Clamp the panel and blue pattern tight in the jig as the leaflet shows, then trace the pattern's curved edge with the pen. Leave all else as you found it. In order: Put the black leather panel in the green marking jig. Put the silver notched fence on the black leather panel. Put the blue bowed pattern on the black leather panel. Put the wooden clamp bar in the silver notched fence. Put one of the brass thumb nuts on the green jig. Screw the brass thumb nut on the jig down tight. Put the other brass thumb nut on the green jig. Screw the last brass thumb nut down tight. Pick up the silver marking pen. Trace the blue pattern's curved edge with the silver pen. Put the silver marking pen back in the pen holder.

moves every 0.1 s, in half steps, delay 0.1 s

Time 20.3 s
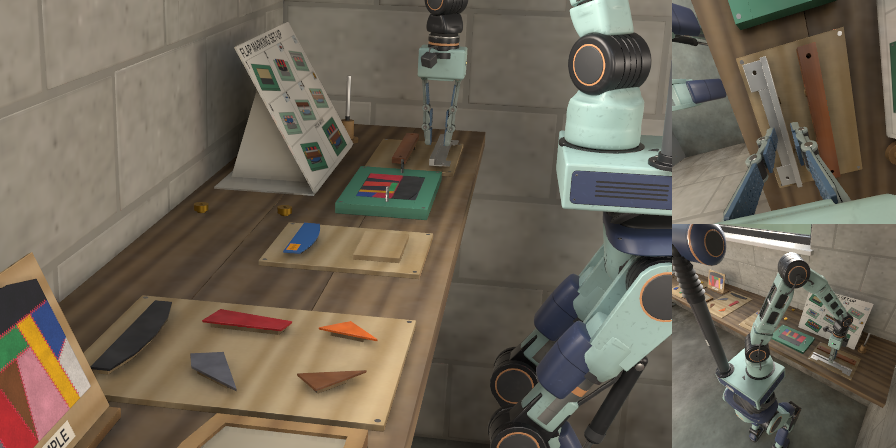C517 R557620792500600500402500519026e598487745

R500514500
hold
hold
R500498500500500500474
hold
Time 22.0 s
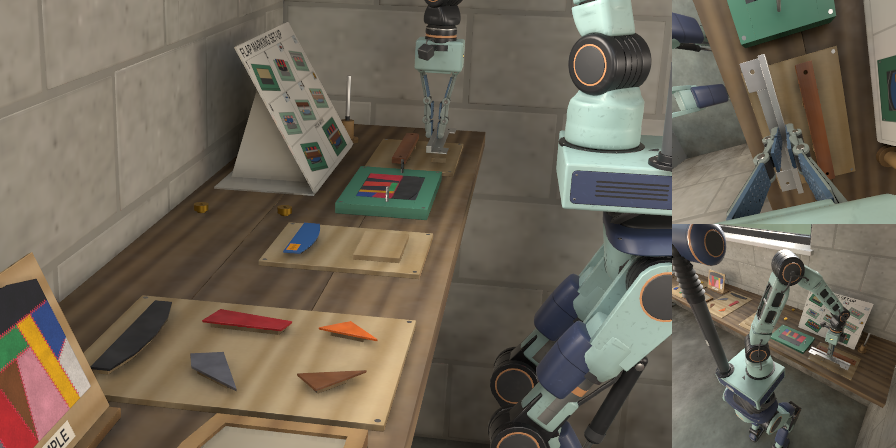C517 R553613783500600501402500519009e601484737

R462500408
R462500408
R460500406
R459500407
R459498407
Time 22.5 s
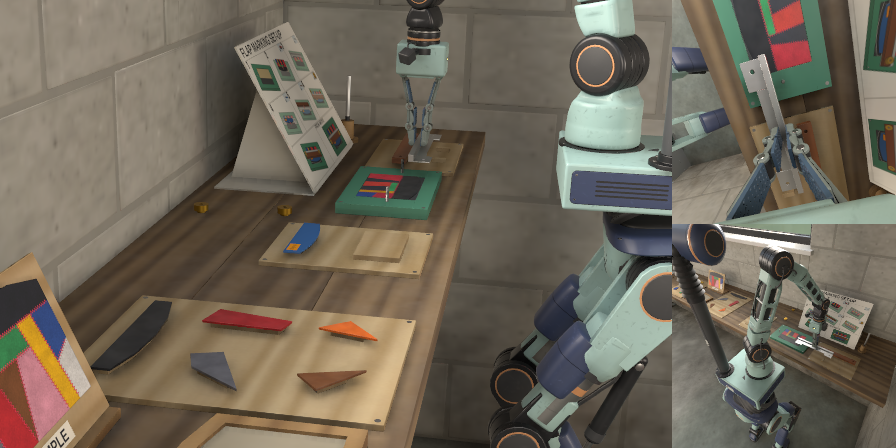C517 R542613757500600501402500519009e599482728

R462498408
R462500408
R459500405
R463500412
R466500420
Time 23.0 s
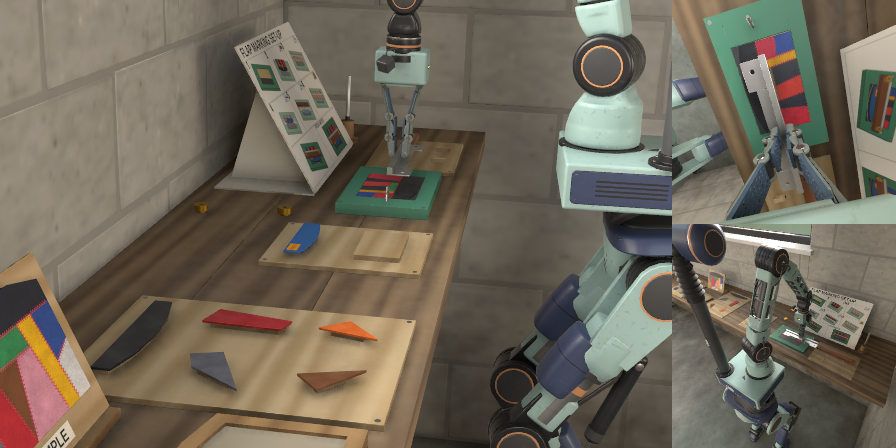C517 R532613734500600501402500519009e595483724

R473500437
R483500460
R491498479
R498498494
hold
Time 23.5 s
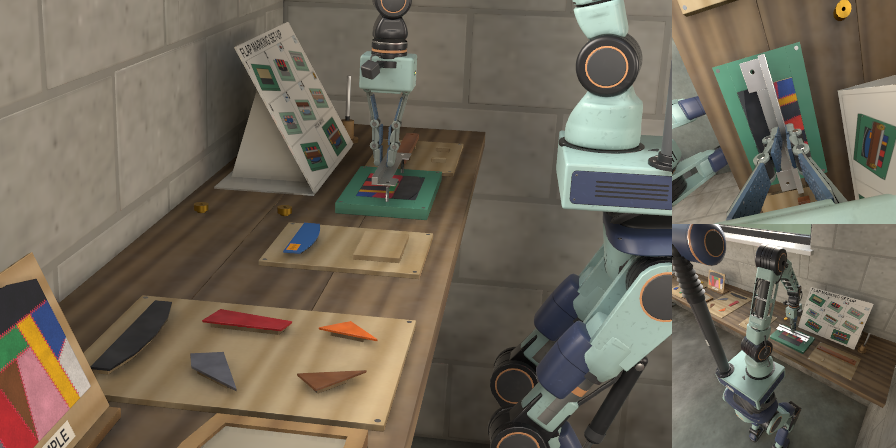C517 R526613720500600501402500519009e591484721

hold
R501502502
R501506502
R501514502497500500500
R500520500
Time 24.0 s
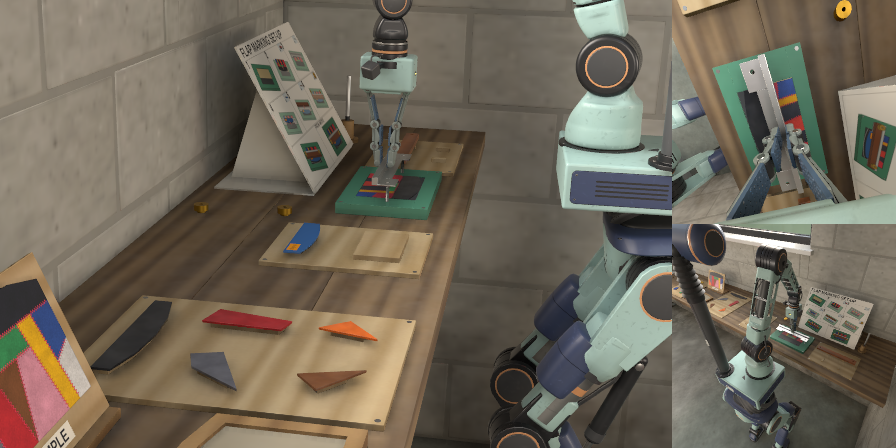C517 R526614720500600501402500519009e591484721

R500524500500500500500
R500524500
R500522500
R500520500500500500516
hold
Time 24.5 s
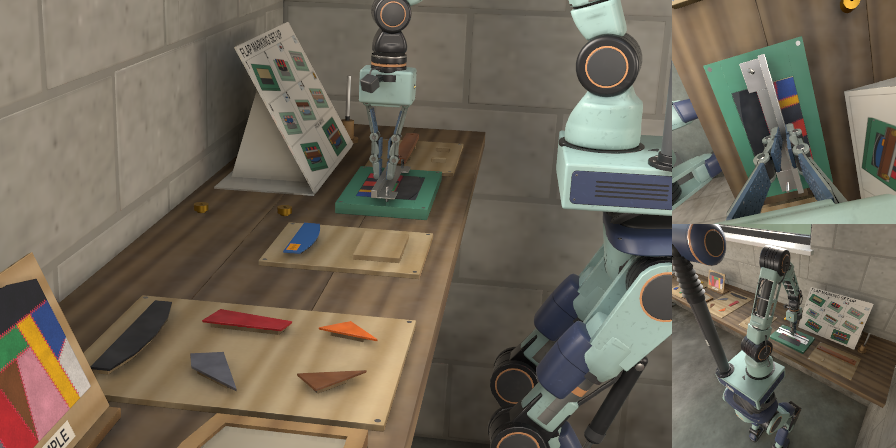C517 R526620720500600500402500519009e586486723

hold
R500500500
hold
hold
hold
R499476498
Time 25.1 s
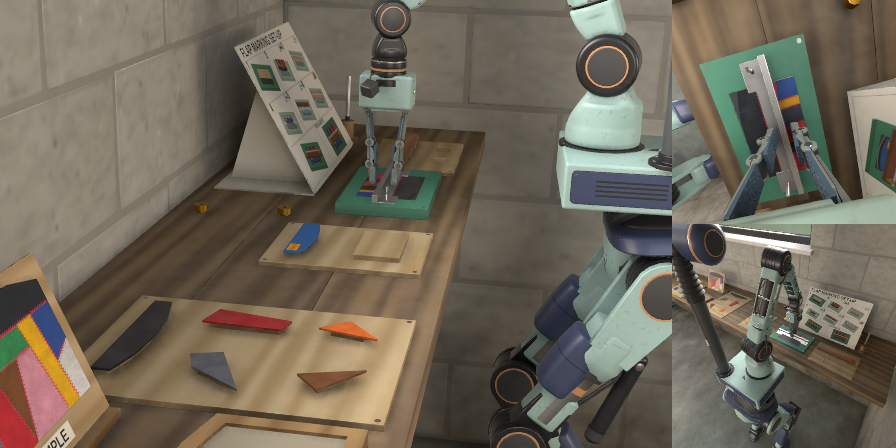C517 R526622720500600500402500519025e585487723

R496456488500500500534
R482460455
R467478424
R460492406
R458496400
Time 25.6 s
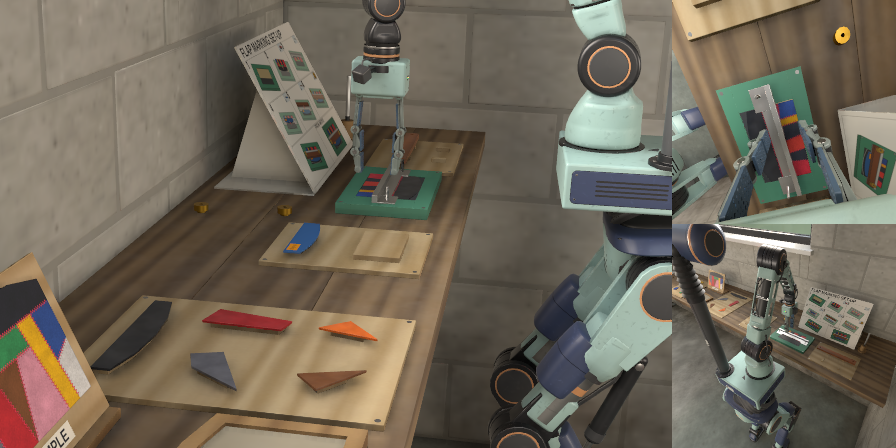C517 R521614708500600500402500519057e587485719

R458500400
R457502399
R459502402
R459500402
R457500401
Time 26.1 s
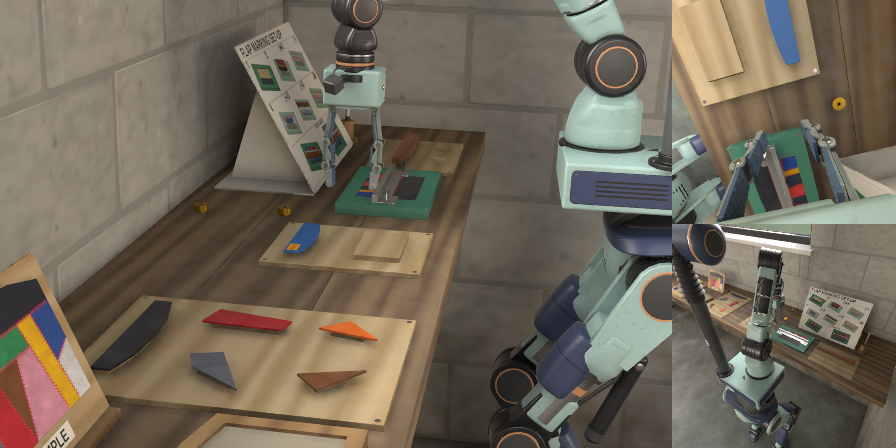C517 R509614681500600501402500519059e575491711

R457500401
R458500400
R458500400
R459500405
R463502412
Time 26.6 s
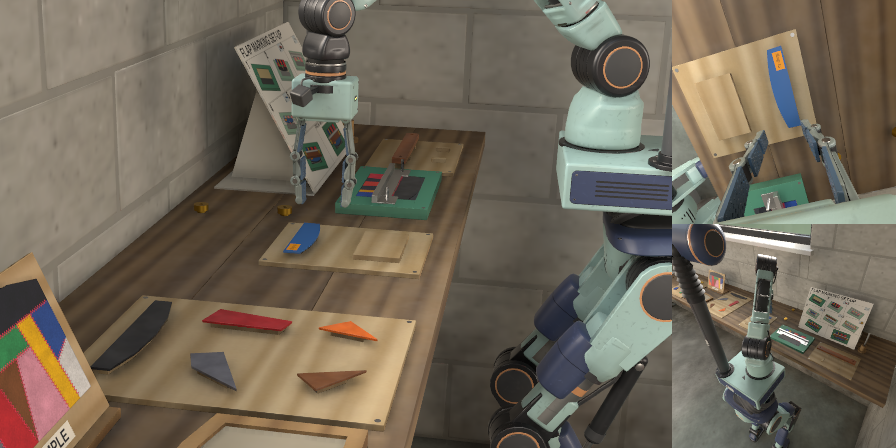C517 R497614654500600501402500519059e563502698

R474508436
R485514463
R492510483
hold
hold
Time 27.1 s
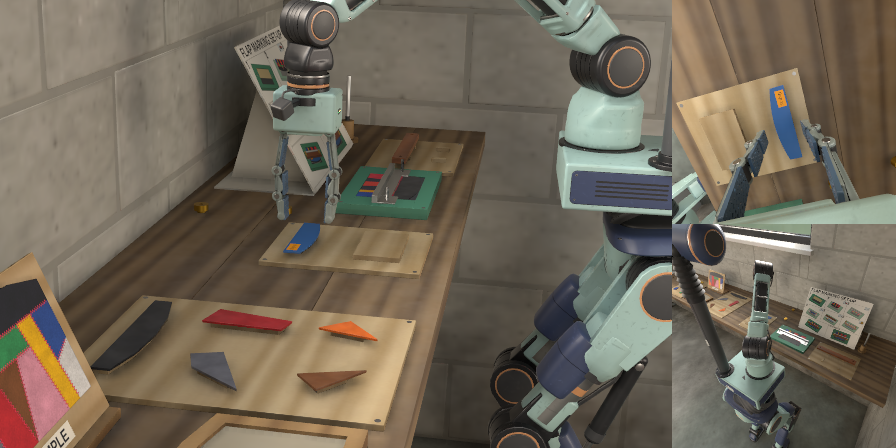C517 R492616641500600501402500519059e556511689

hold
R500516500500500500488
R500532503
R500540503
R500532500
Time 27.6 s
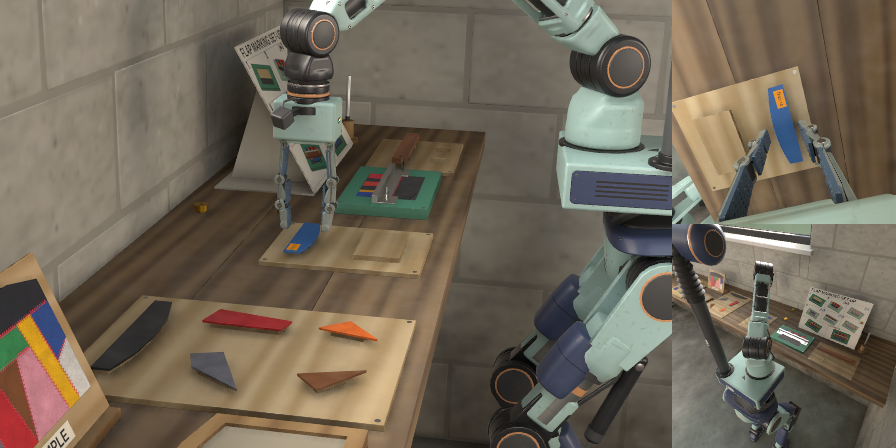C517 R492621642500600501402500519047e555513689

R500518500
R500506500
hold
R502500499499500498485
hold
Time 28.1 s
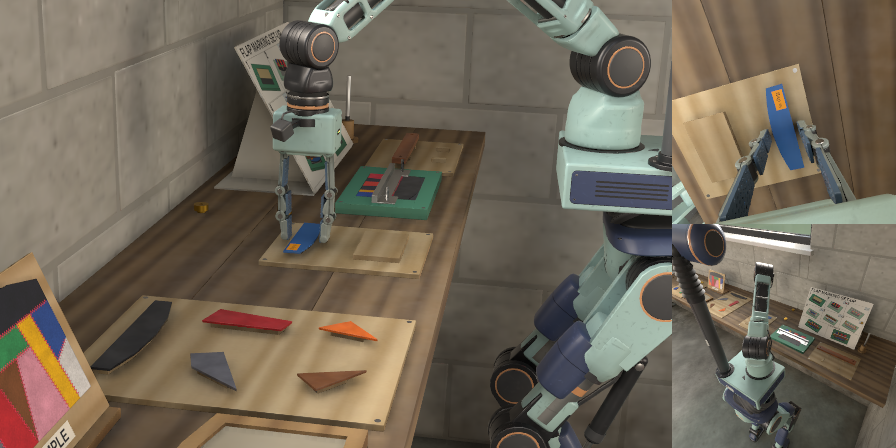C517 R492624642500600500402500519046e554514689

hold
hold
hold
hold
R498478501
R502456506
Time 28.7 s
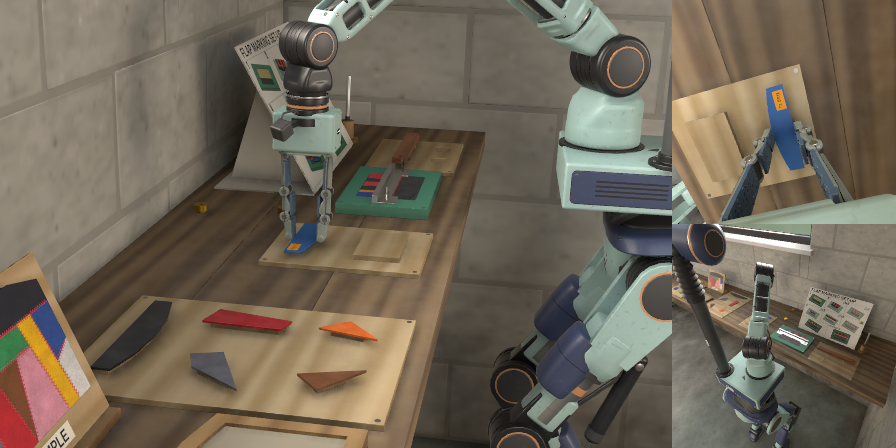C517 R492623642501600500402501519035e554514689

R517450530
R532460556
R543476576500500500500
R549492586
R552500589
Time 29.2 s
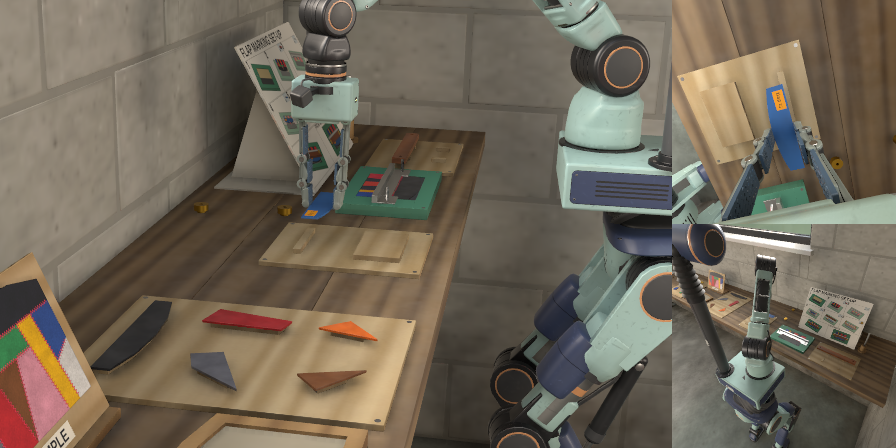C517 R501614657500600500402500519035e565500700

R550500591
R552500589
R550500588
R550500588
R549500589
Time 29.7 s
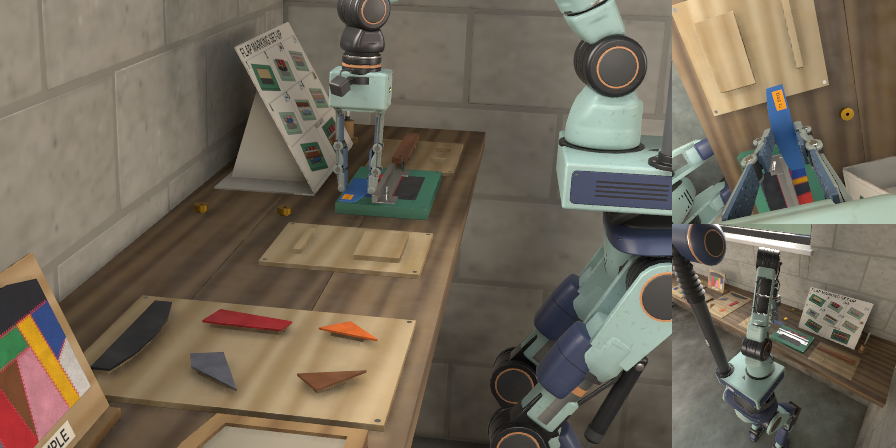C517 R514614679500600499402500519035e575491709

R550500588
R551500592503500500500
R551500592
R549500586
R549500586
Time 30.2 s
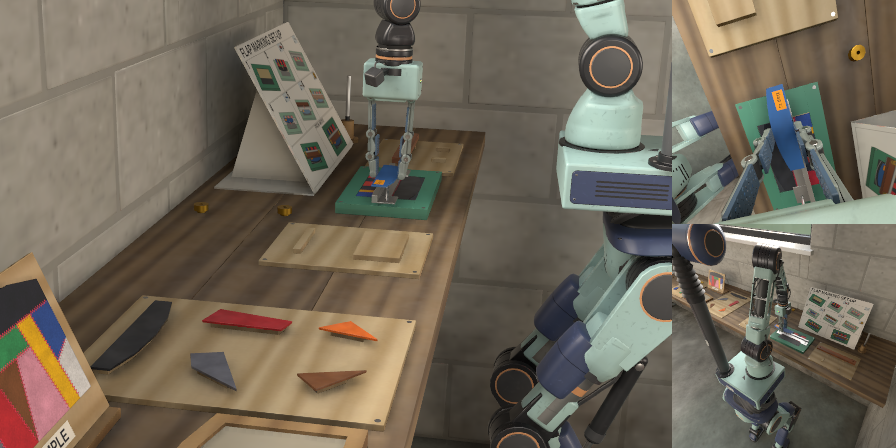C517 R530614706499600500402499519035e593483717

R543502576
R529516551
R514526524
R503520507
hold
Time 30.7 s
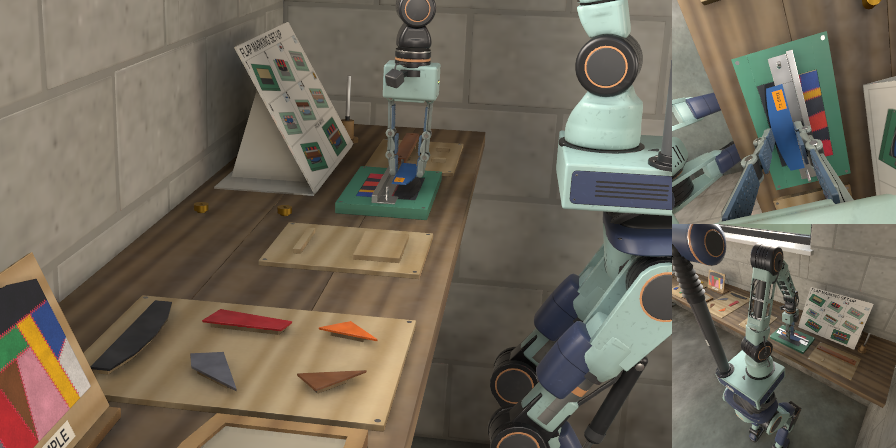C517 R536618718500600500402500519035e595482720

hold
hold
R500508500
R500516500
R502520499
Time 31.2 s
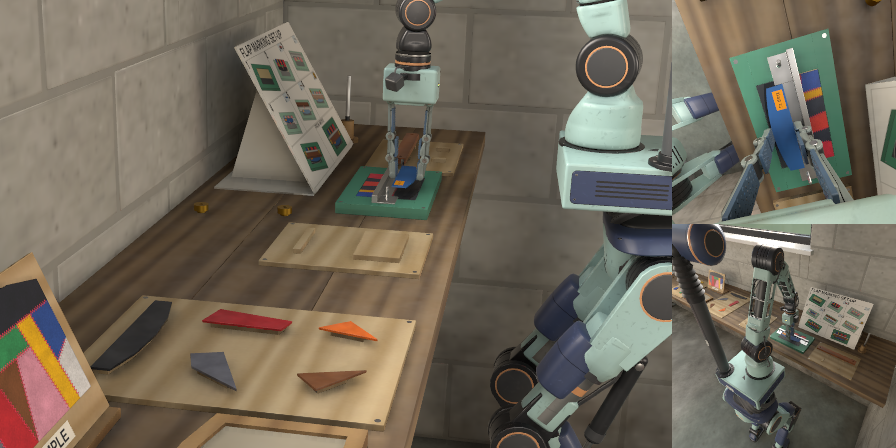C517 R536619718500600500402500519035e595483720

R500518500
R500510500
hold
hold
hold
R500500500500500500510
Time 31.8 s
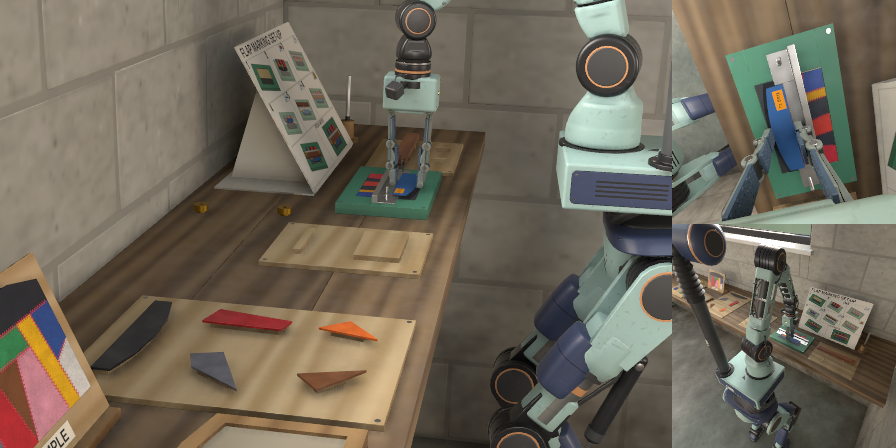C517 R536622718500600500402500519035e592484721

R500500500500500500504
hold
hold
hold
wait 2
R500478500
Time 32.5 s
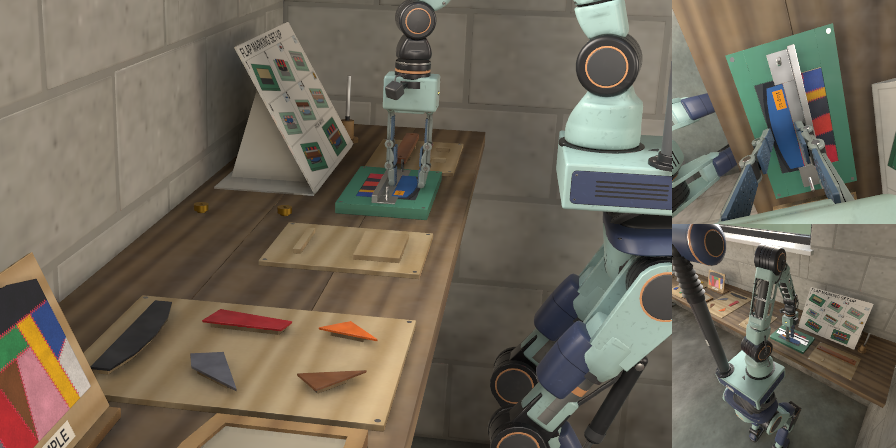C517 R536622718500600500402500519039e592484721

R499456506500500500515
R503448529
R504454556
R504474582
R504492597
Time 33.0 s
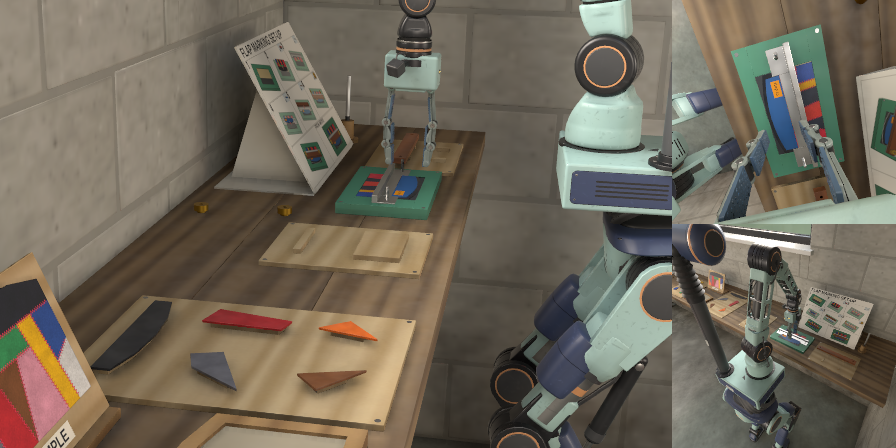C517 R537612724500600500402499519054e600481720

R505500601
R506500603
R506500603
R504500604
R506502603
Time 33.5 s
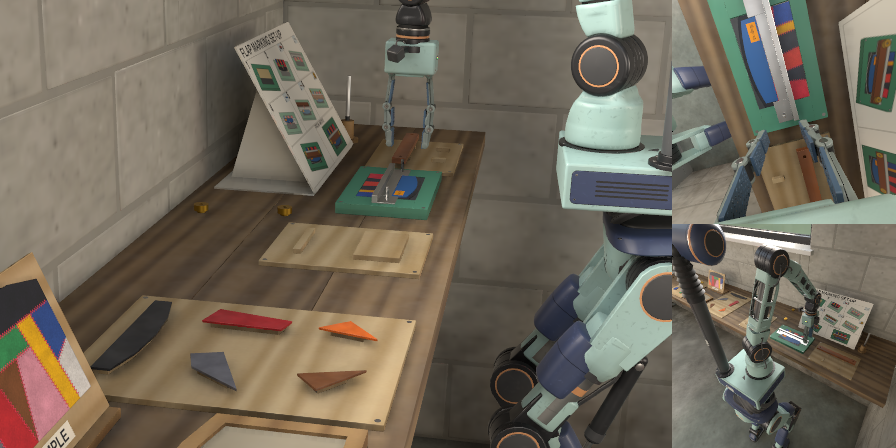C517 R539611754500600499402500519054e598483729

R505500601
R505500601
R506500600
R505500596
R505500589
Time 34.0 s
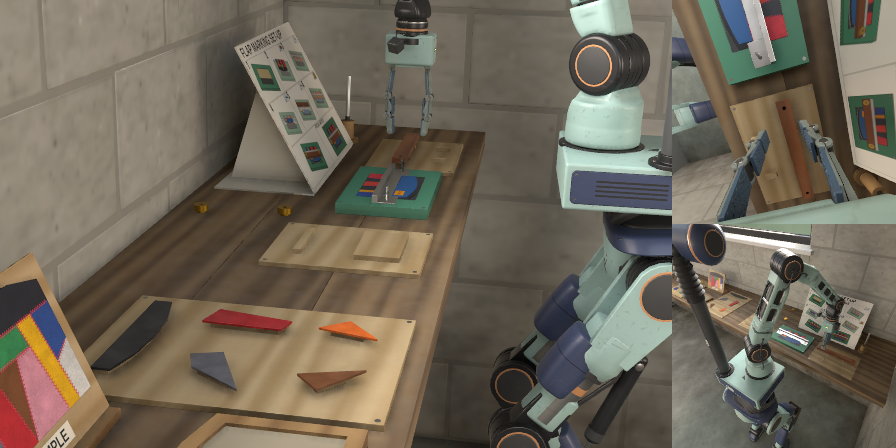C517 R540611782500600499402500519054e594487741

R504500572
R502500547
R501500520
R499500506
hold
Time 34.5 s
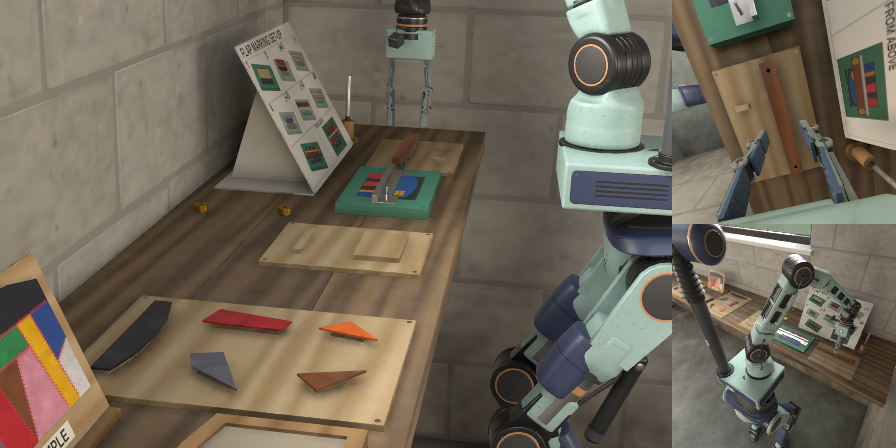C517 R541611796500600499402500519054e593490747

hold
R500516497500500500487
R502532496
R502538496
R500532500
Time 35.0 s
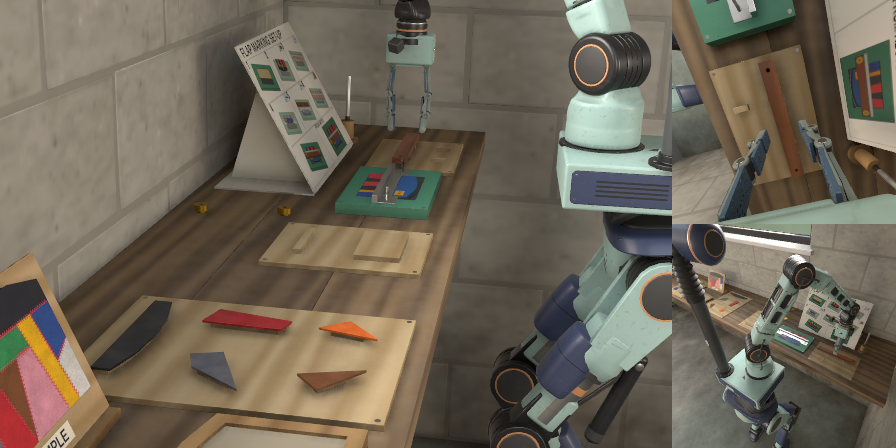C517 R541615796500600500402500519043e591491749

R500530500
R500524500
R502514499
hold
R500500500
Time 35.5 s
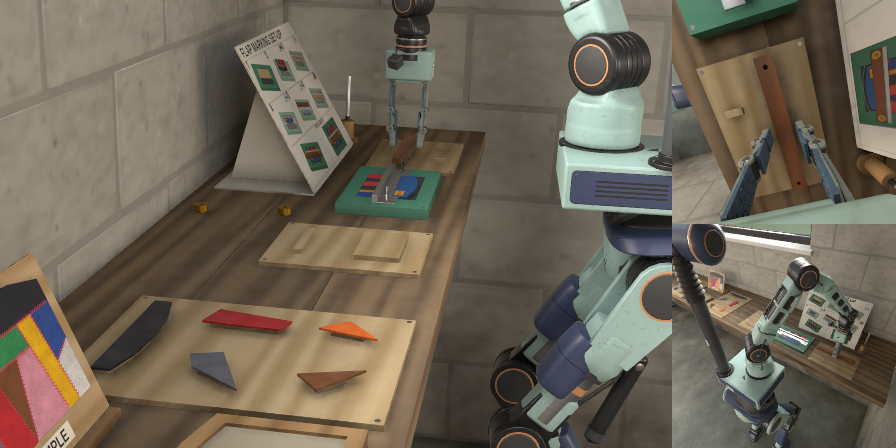C517 R541621795500600500402500519041e589493751

R498500501501500502481
hold
R500500500500500500500
hold
hold
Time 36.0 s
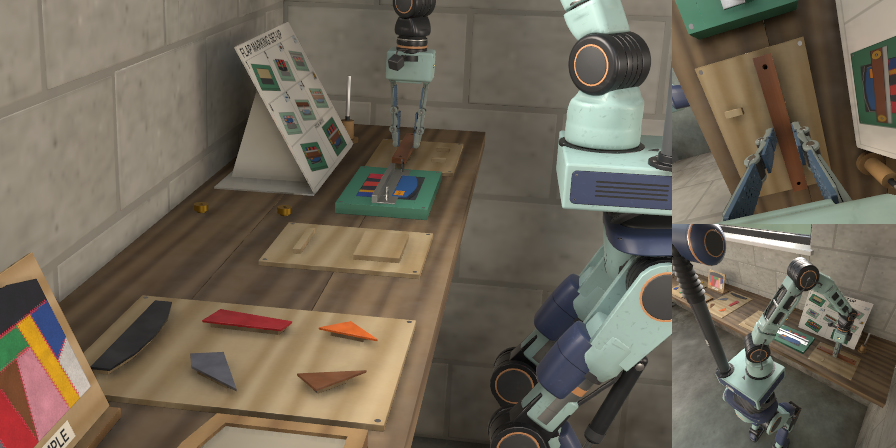C517 R541621796499600500402499519027e589493751

hold
R500500500500500500494
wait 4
R500478500
R499458493
R495454465
R491464435
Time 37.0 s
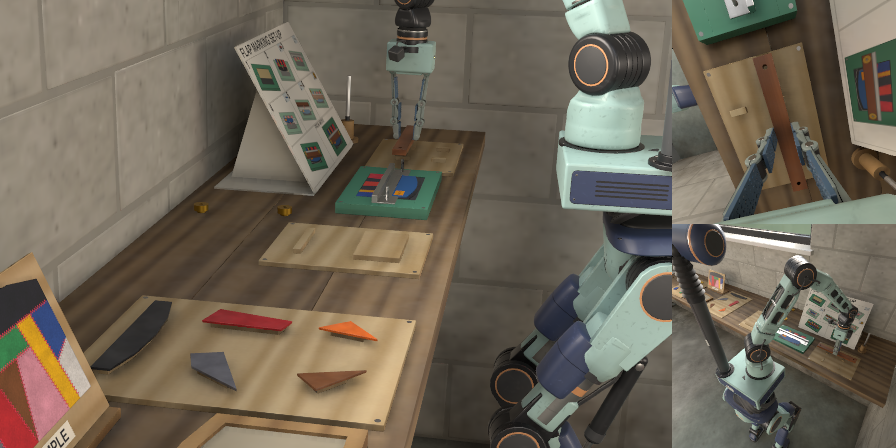C517 R541616794499600500402499519027e591491748

R489480414
R487494405
R488500402
R488500399
R488500402
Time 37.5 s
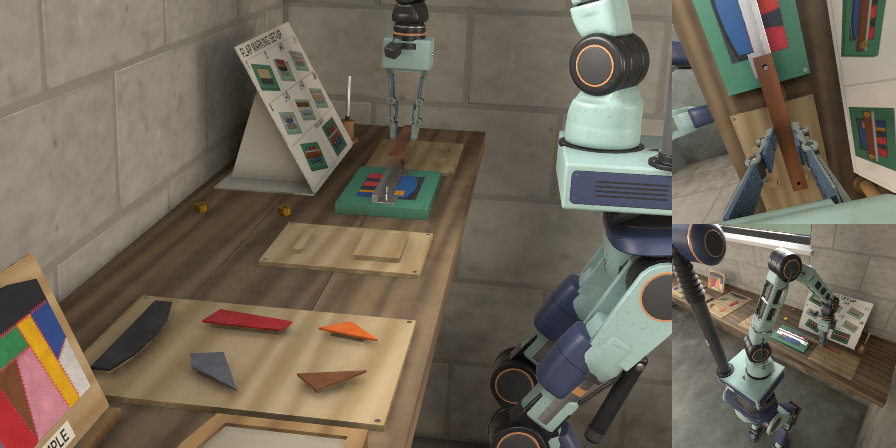C517 R537612767499600501402499519027e595485734

R487500400
R487500400
R488500402
R489500401
R489498401
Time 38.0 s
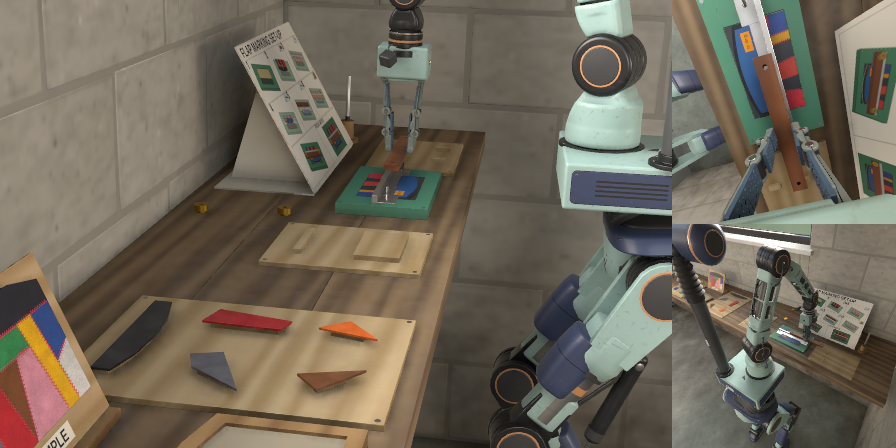C517 R534612740500600501402499519027e597482724

R487498405
R488500415497500500500
R493502434
R495500458
R497498477
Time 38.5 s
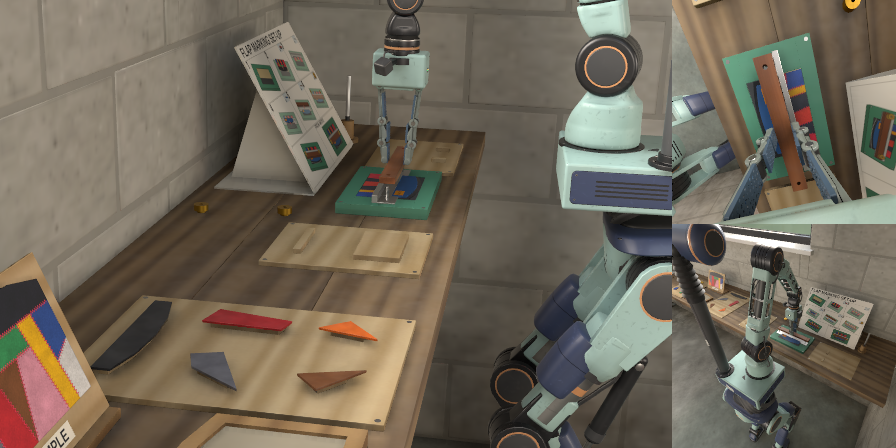C517 R531612720500600500402500519027e596482720

hold
hold
hold
R500504503
R500508503
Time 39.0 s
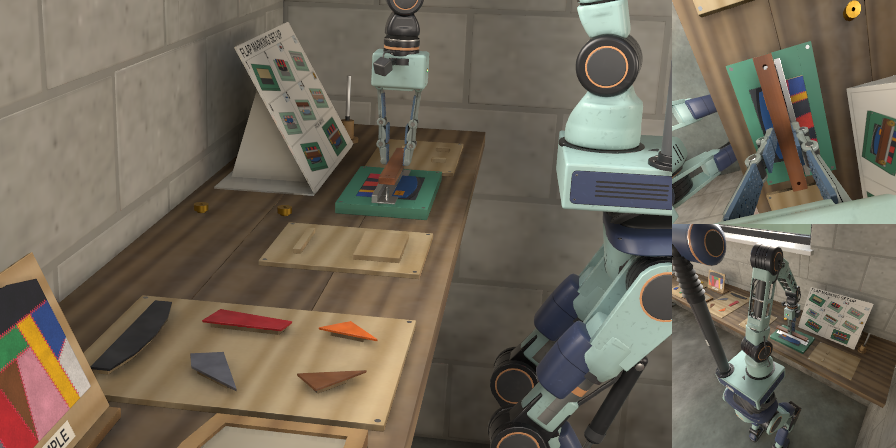C517 R531612719500600500402500519027e595482720

R501516502
R501524502
R500528500
R500526500500500500510
R500514500500500500508
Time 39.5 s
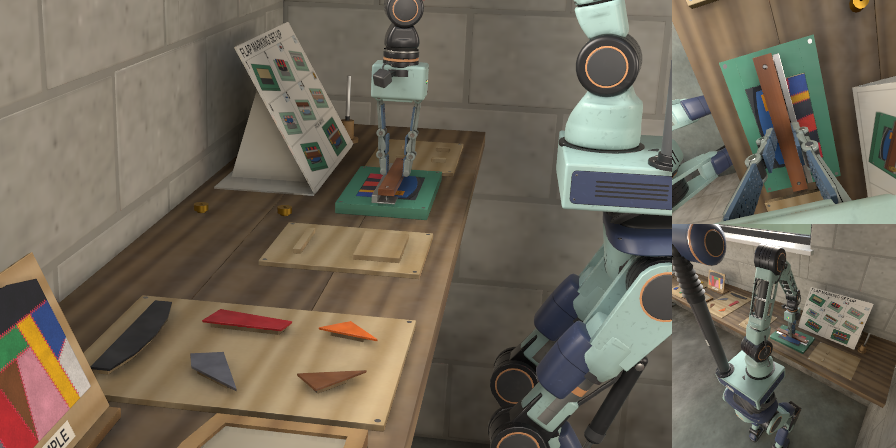C517 R531618719500600500402500519027e592484721

R502504499
hold
hold
hold
R495478497500504500510
R485460491500512500500
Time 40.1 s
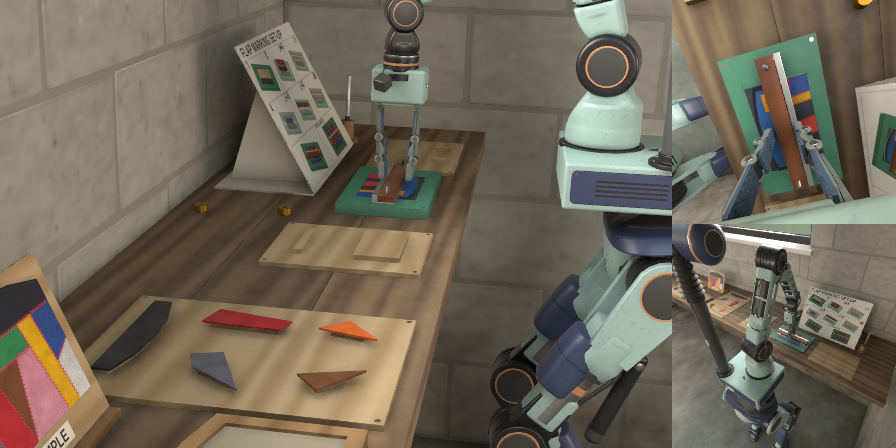C517 R531619719500600500402500519035e591484721

R456468471500538500500
R428490452500566500500
R415502443499578498500
R413500439500582500500
R410500439500584500500
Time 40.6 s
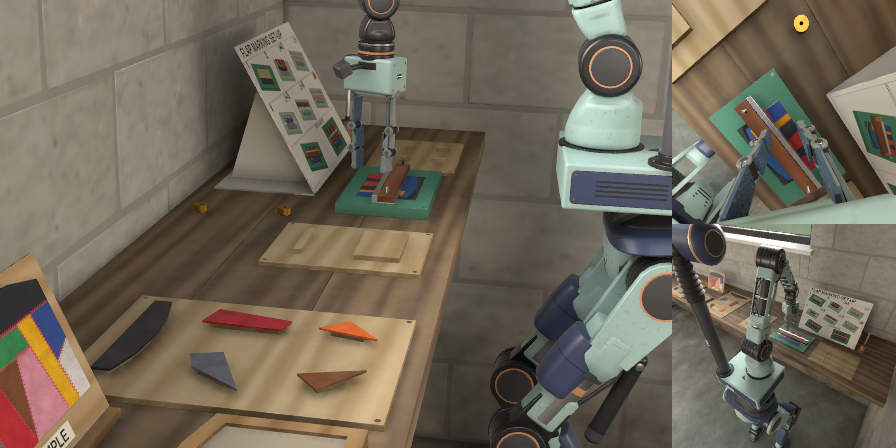C517 R517613710500600500419500559045e584487717

R410500439498582501500
R412502442498582501500
R412500442498582501500
R416504444498580501500
R427510451500572503500
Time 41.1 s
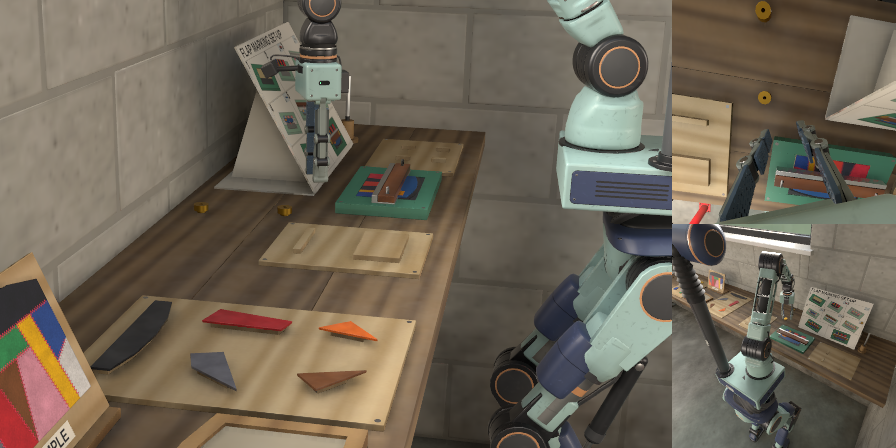C517 R493613693501600500484500599045e566498707

R455522470500544503500
R482532487
R496522498
R500508500
hold
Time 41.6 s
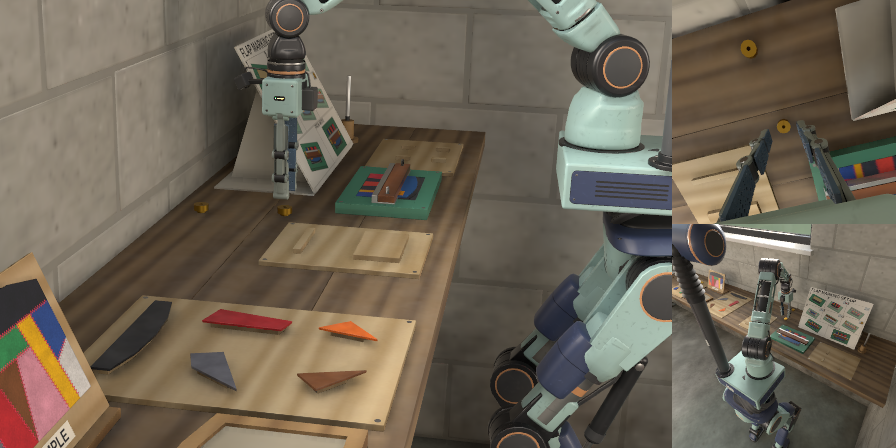C517 R482619686500600500518500598045e558506700

R501500502500500500500
R498502501500498500494
R498516501500488500500
R500530500500480500500
R500536500500486500500
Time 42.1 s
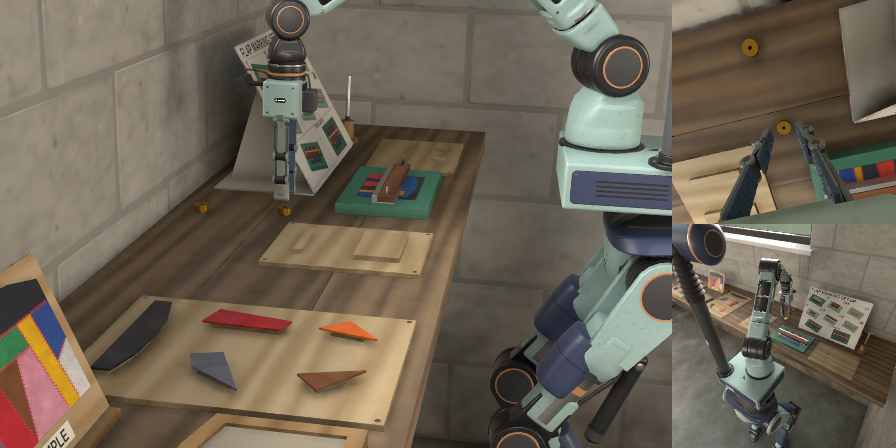C517 R482620686500600500515500599039e557507701

R502532499500494500500
R500518500
hold
hold
R500500500500500500460
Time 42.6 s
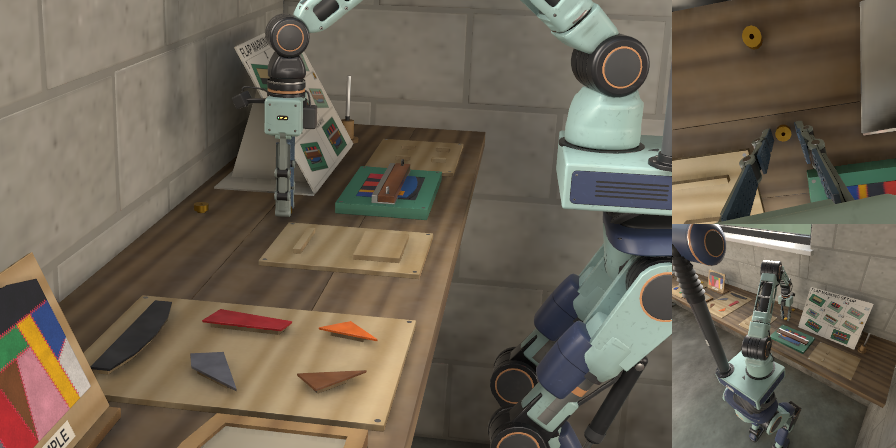C517 R482626686500600500508500600039e555509701

hold
hold
hold
hold
hold
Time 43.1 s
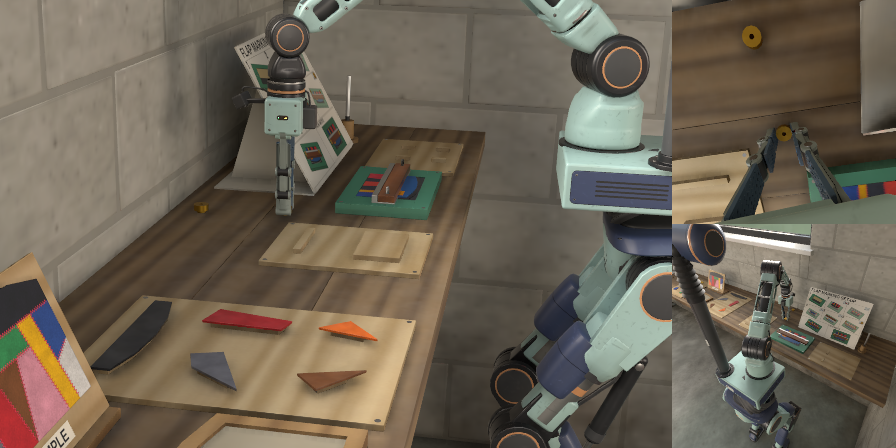C517 R482626686500600500508500600024e555509701

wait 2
R500476500
R503454500500498500500
R511440501500484500500
R521446504500464500500
R528462506500434500500
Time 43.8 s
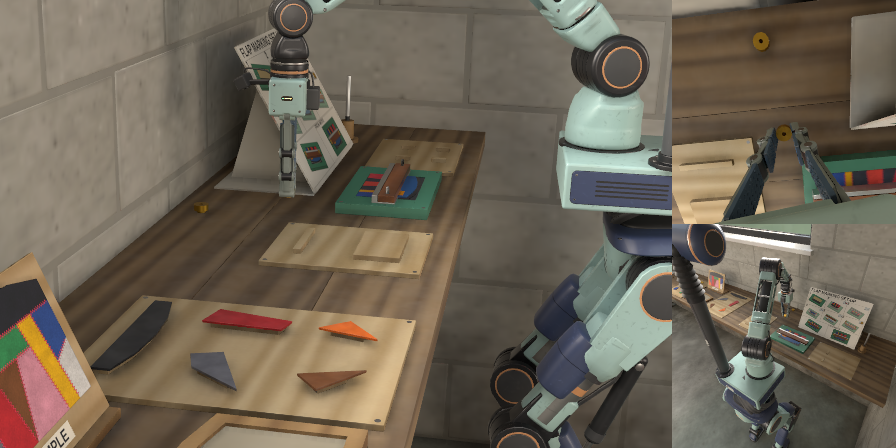C517 R484615687499600500494500600024e560503703

R532482505500410500500e522476521
R536496507502400499500
R539498504502398499500
R541500506500400500500
R542500507500398500500
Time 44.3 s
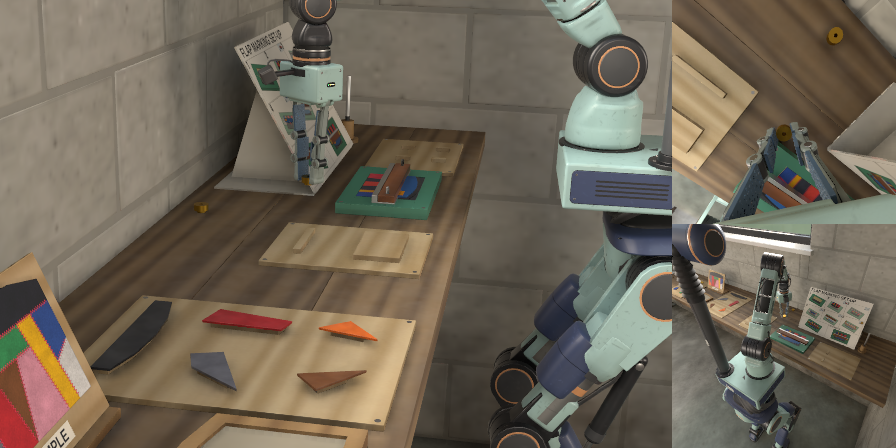C517 R494613688500600500417500556024e566497710

R542500507500400500500
R541498506500400500500
R539498507500398500500
R542500507502398499500
R542500507502398499500
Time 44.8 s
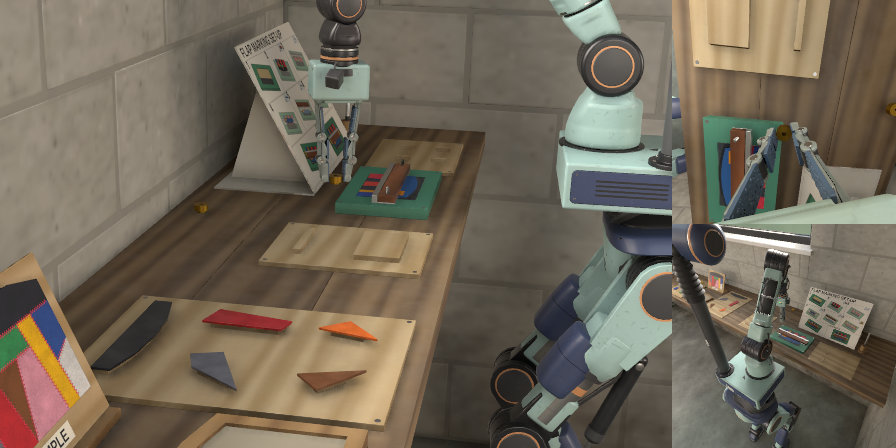C517 R505613690500600500404500473024e571493716

R541500506500400500500
R541500506500398500500
R541500506500400500500
R541500506500400500500
R540500509500398500500
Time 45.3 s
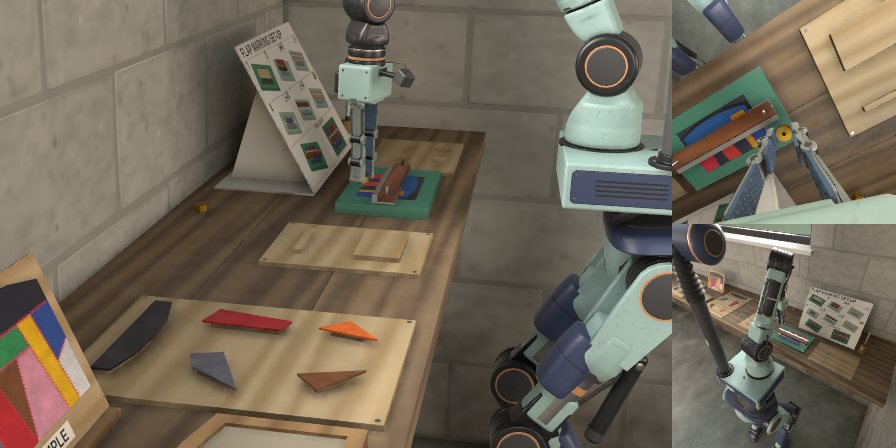C517 R517613692500600500476500403024e579490725

R539498507500400500500
R538500505500406500500
R529502505502426499500e509506539
R520502502500450497500e499512547
R510500502499474498500e498510532
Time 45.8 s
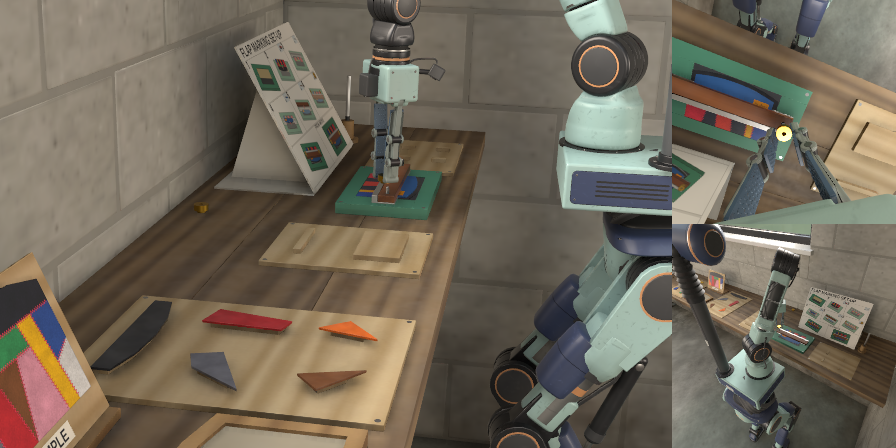C517 R526613693500600501547501412024e583489731

Re499502511
hold
hold
R500504500e497504505
R500506503e493508513
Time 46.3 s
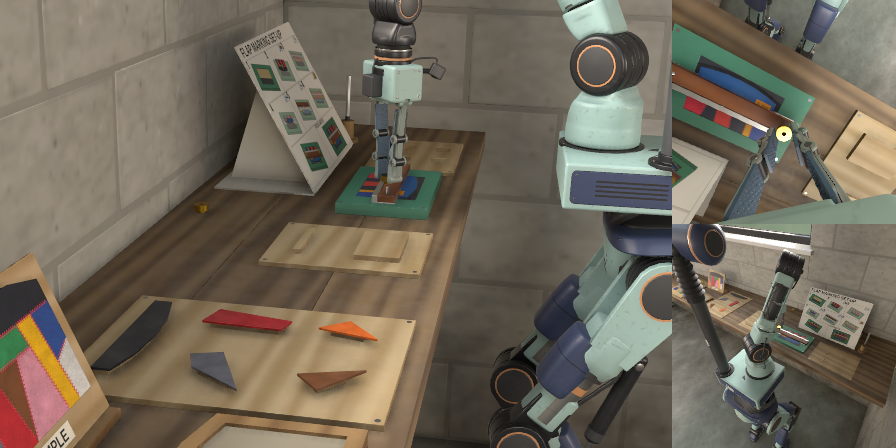C517 R526613693500600500553500415024e583490735

R500512503e488510514
R500514500e486512514
R500516497e486512511
R500516500e486512511
Re493506508
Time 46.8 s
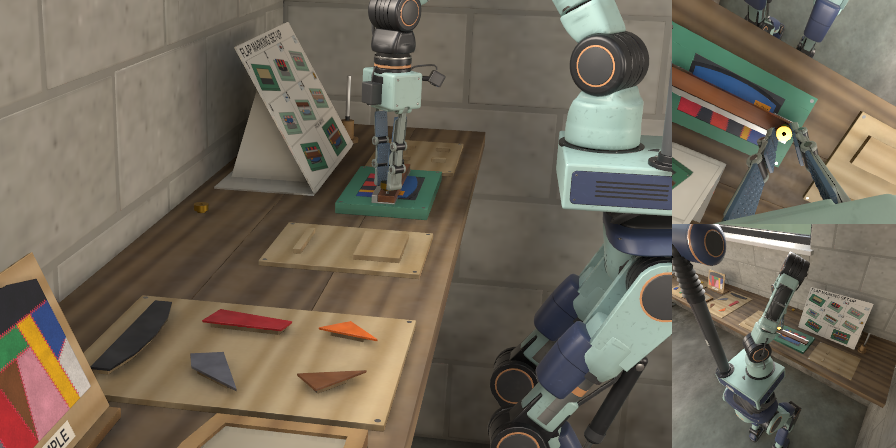C517 R526617693500600500552500415024e579493739

hold
hold
R500504500500546500500
R500504500500592500500
R500504500500610500500
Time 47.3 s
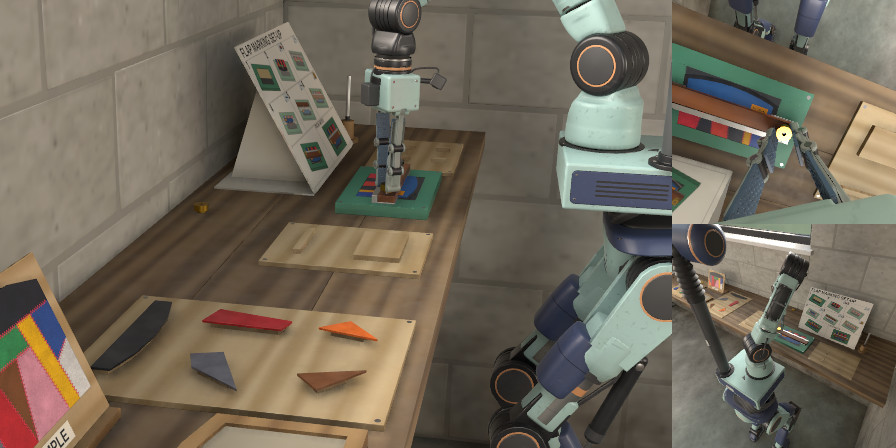C517 R526617694500600500531500405024e579493738

R500504500500612500500
R500504500499612498500
R500504500499614498500
R500504500502612499500
R500504500502612499500
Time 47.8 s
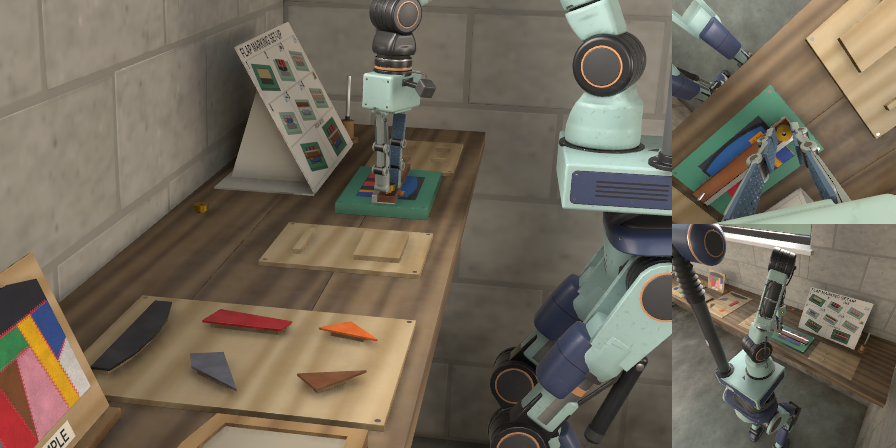C517 R526617693500600500434499425024e582489728

R500504500499614498500
R501504502499614498500
R501504502500610500500
R501502502500612500500
R500502500499610498500
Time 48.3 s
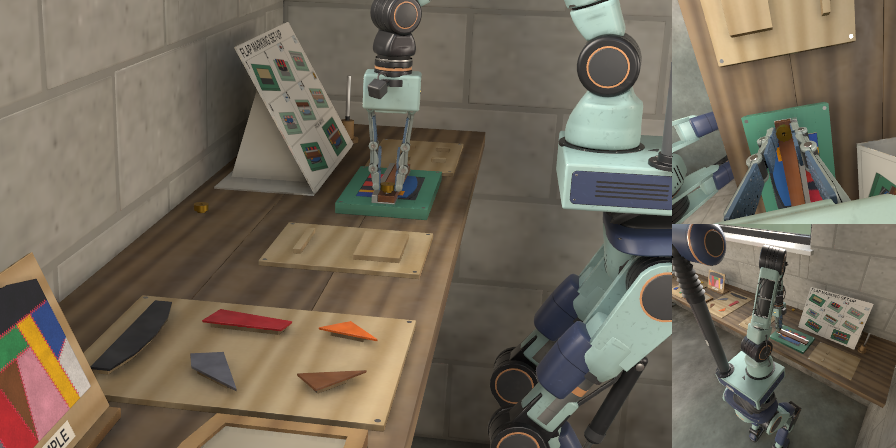C517 R526617693499600500404499529024e585486718

R498502501499614498500
R500502500500612500500
R498502501500610500500
R500502503499610498500
R500502503499612498500
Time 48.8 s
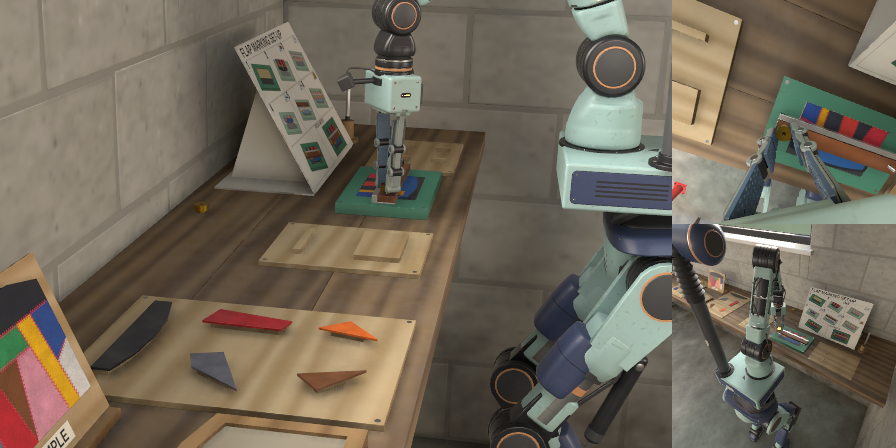C517 R526617693500600500479500598024e586486712

R498502501500610500500
R498502501500612500500
R498502501500612500500
R500502503499612498500
R498502504499612498500
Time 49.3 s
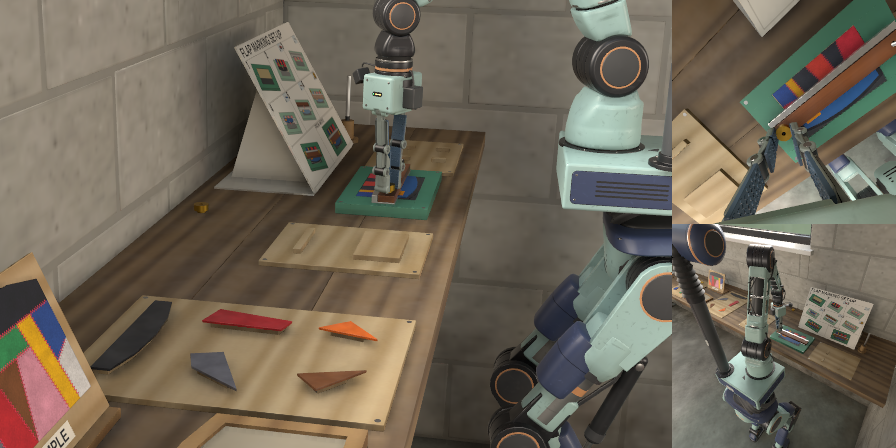C517 R526617693499600500567500574023e587485708

R500502503500610500500
R500502503500612500500
R500502503500610500500
R500502503500610500500
R500502503499612498500
